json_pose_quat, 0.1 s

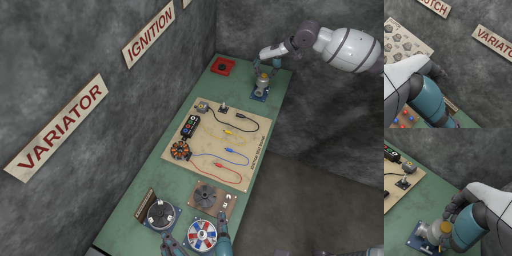R 421 -781 132, 1 -1 -100, 97 -25 1, 35, tips 21 30 153, 34 85 155, 9 86 154. L 597 5 316, 47 -75 -46, -86 -52 -3, 119, tips 21 13 152, 30 -130 154, 6 -130 154. Base. Camera 537 133 921, 17 -56 -81, -98 -20 -7
{"right": {"position": [0.421, -0.781, 0.132], "rotation": [0.005, 0.790, 0.613, 0.002], "gripper": 0.035, "thumb": [0.021, 0.030, 0.153], "index": [0.034, 0.085, 0.155], "middle": [0.009, 0.086, 0.154]}, "left": {"position": [0.597, 0.005, 0.316], "rotation": [0.244, 0.741, -0.427, 0.456], "gripper": 0.119, "thumb": [0.021, 0.013, 0.152], "index": [0.030, -0.130, 0.154], "middle": [0.006, -0.130, 0.154]}, "base": [0.000, 0.000, 0.000]}

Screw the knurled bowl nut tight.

{"right": {"position": [0.422, -0.782, 0.132], "rotation": [0.006, 0.668, 0.744, 0.007], "gripper": 0.034, "thumb": [0.021, 0.031, 0.153], "middle": [0.009, 0.085, 0.154]}, "left": {"position": [0.597, 0.005, 0.315], "rotation": [0.244, 0.742, -0.427, 0.456]}}
